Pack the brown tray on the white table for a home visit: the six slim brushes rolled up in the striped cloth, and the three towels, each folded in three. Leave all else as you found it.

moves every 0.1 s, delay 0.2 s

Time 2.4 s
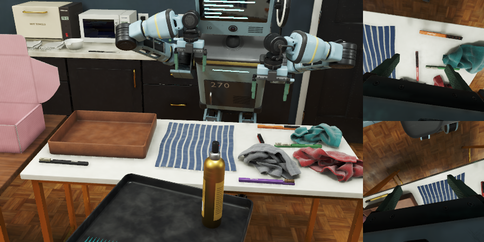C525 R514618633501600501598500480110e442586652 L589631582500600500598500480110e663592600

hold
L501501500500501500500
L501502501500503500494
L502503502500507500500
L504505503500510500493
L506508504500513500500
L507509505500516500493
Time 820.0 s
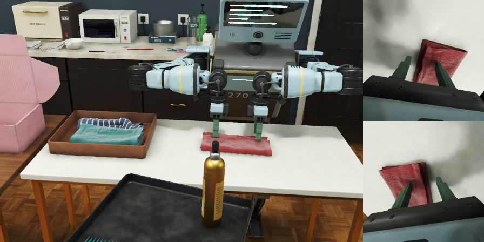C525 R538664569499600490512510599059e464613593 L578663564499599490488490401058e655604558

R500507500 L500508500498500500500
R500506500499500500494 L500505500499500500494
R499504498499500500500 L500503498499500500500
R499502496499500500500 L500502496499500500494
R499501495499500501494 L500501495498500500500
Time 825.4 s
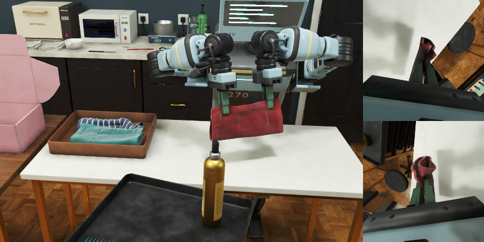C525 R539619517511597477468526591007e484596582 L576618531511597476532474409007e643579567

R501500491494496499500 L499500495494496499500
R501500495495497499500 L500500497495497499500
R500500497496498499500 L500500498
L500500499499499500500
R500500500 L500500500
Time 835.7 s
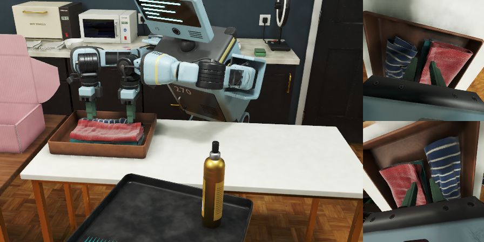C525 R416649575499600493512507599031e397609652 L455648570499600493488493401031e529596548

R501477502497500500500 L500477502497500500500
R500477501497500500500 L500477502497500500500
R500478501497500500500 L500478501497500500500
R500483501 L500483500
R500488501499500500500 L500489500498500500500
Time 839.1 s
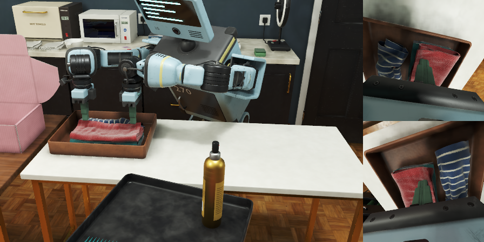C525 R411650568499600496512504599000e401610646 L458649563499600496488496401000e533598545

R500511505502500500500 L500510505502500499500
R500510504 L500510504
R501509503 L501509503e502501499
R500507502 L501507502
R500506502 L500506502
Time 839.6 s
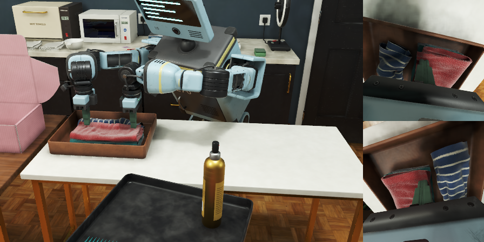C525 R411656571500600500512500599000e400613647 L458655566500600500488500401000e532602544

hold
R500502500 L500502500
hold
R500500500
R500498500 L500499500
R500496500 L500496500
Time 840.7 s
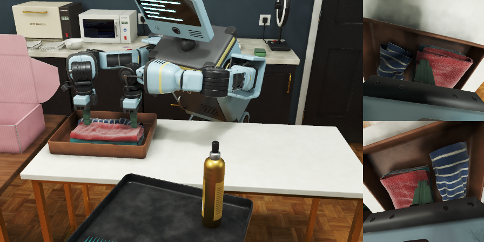C525 R411655572500600500512500599000e400612647 L458654566500600500488500401000e532601544

R503482501498500500515 L500482501498500501509
R503480502497500500500e499488503 L500480502497500501500
R504479502497500500509e500487504 L500479502497500500509e500484506
R505478502497500500500 L500478503497500500500
R505478502496500501508 L500478503497500500508
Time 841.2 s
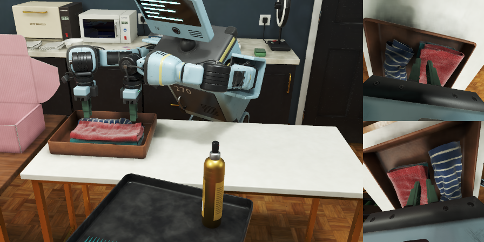C525 R413646572500600497512503599015e400608648 L458645567499600497488497401015e532597546

R504480502497500501500 L500480502497500500500
R504481502497500500503 L500481501497500501503
R503486501 L500485501497500501500
R502491501499500500500 L500490501498500500500
R501496500499500500500 L500496501
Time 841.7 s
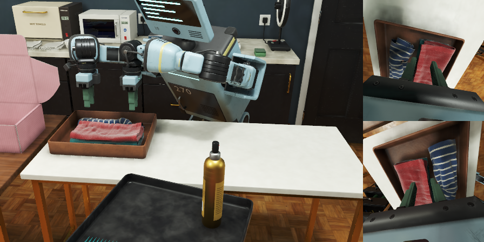C525 R415635573499600491512509599035e399603650 L458634568499600492488491401035e532589549

hold
R500500500
hold
R500499500500500500503 L500500500500500500503
R501498501 L500498501
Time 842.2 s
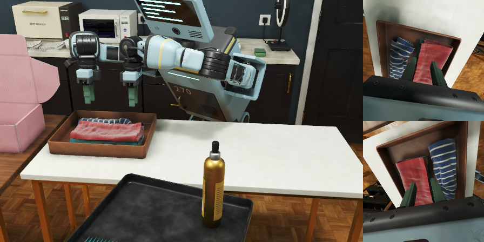C525 R415633573499599490512510599035e399602650 L458632568499599490488490401035e532588550

R501497501500500500506 L501496501500500500506
R502494502 L503493503
R504491503500500500509 L504491504499500500509
R505488505 L505488506
R505486505499500500510e500491505 L505486507500500500510
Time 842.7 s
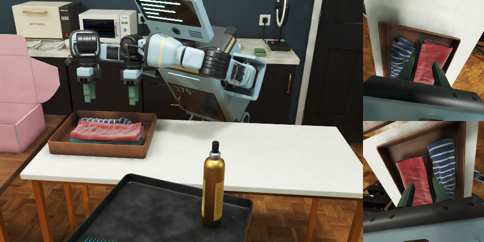C525 R416631574499599490512511599051e400602651 L459630569499599490488489401051e532587550

R505486505e501485506 L506486507500500500500
R505486505500500500509e502483507 L506486506499500500509
R506486506500500500500e502486505 L506485507
R506485506499500500510 L506485507500500500510
R506485505 L506485507
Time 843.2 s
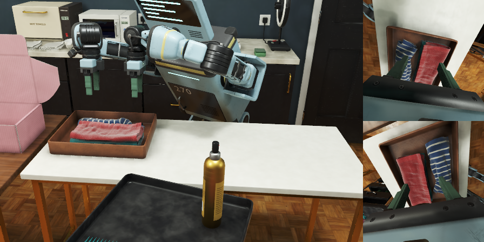C525 R419623577499599489512511599072e400595653 L462622572498599488488488401072e534583551

R505486505499500500509 L506486506499500500509
R505485505 L505486507e503489506
R505485506500500500510 L505485507500500500510
R506486505500500500500 L506485507500500500500
R506486505499500500506 L506486506499500500506
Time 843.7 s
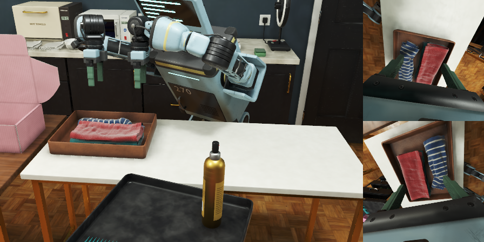C525 R422615580499599487512513598098e401591654 L465614576498599487488487402098e535578553

R505488504 L505488506
R504490504500500500503 L504489505500500500503
R503492503 L503492503
R502495502 L502495502
hold
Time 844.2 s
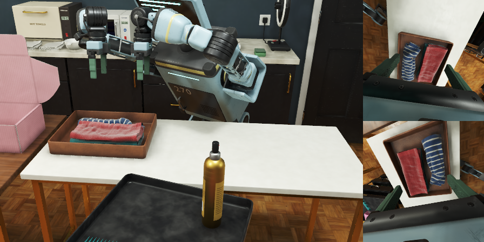C525 R425608582499599486512514598110e402588655 L468607579498599486488486402110e537574555

hold
hold
hold
hold
hold
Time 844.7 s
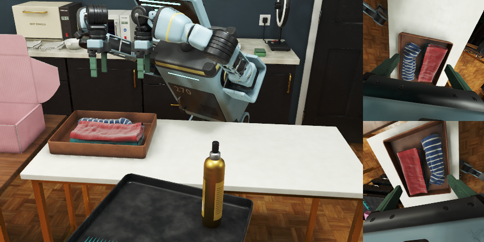C525 R425608582498599486512514598110e402587655 L468607580498599486488486402110e537574555

hold
hold
hold
hold
hold
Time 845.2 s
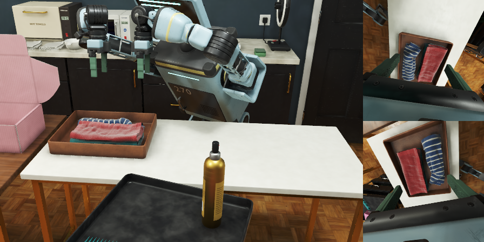C525 R425608582498599486512514598110e402587655 L468607580498599486488486402110e537574555

done
